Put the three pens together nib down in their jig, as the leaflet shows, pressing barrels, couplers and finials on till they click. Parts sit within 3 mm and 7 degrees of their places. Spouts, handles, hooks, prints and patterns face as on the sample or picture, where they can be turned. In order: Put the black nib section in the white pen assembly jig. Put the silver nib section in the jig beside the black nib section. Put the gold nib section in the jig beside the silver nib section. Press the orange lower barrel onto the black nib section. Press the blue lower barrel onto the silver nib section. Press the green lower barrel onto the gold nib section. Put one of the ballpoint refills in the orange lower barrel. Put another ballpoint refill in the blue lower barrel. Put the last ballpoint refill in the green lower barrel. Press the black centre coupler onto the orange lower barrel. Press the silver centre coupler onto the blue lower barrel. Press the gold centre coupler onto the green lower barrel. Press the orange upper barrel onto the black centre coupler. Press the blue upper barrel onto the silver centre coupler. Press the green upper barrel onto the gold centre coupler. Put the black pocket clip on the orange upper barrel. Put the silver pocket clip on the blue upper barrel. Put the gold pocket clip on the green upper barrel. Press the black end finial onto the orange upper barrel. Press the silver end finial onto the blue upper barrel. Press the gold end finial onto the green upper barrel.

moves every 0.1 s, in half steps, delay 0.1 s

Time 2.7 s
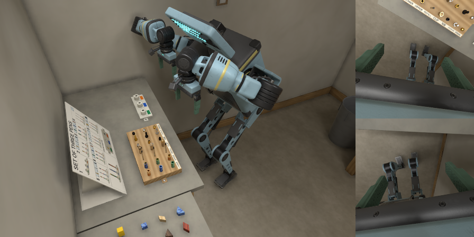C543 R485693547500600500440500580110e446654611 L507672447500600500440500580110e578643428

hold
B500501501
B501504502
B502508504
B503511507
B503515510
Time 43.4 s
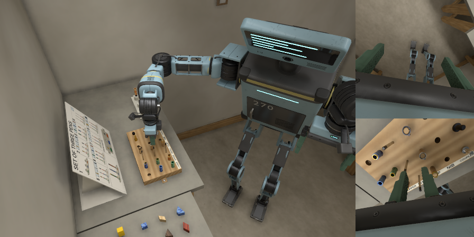C543 R469722443500600500501500600027e479665518 L599651359500600500415500553110e668631364

R530520407
R527534416
R518538445
R508534475
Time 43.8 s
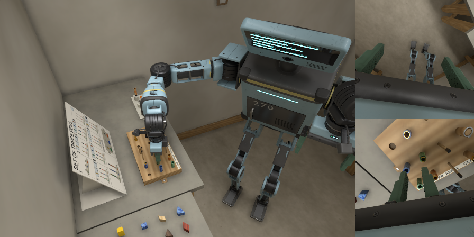C543 R475726422500600500501500600027e479668498 L599651359500600500415500553110e668631364

R502522494498500499500
hold
hold
hold
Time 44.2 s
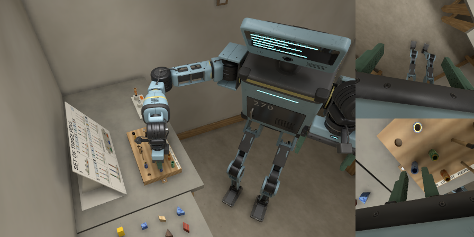C543 R476731419500600500501500600027e480670495 L599651359500600500415500553110e668631364

R500520500
R500538500e501508496
R500540500
R501528498
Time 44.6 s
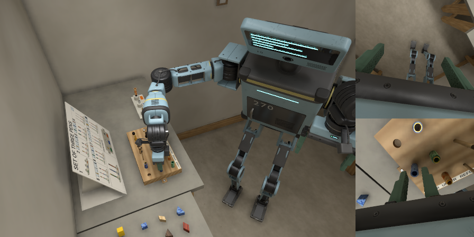C543 R476735419500600500501500600027e480671494 L599651359500600500415500553110e668631364

R502516501
hold
hold
R498500499500500500473
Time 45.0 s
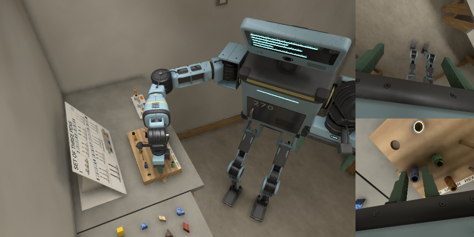C543 R476739419500600500501500600027e480672494 L599651359500600500415500553110e668631364

hold
R500500500
hold
R499498502
R500482500
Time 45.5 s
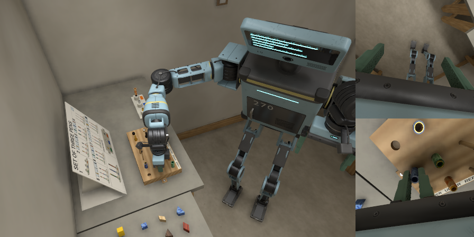C543 R476739419500600500501500600015e480672494 L599651359500600500415500553110e668631364

R500460500
R498438508
R494424519
R487422540
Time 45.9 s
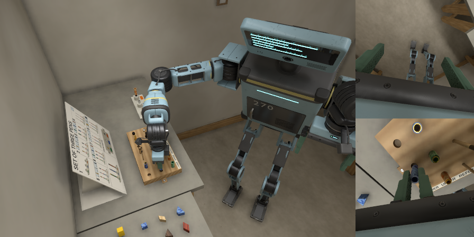C543 R476731419500600500501500600015e480670495 L599651359500600500415500553110e668631364

R480428561
R477444579
R473460590
R470476598
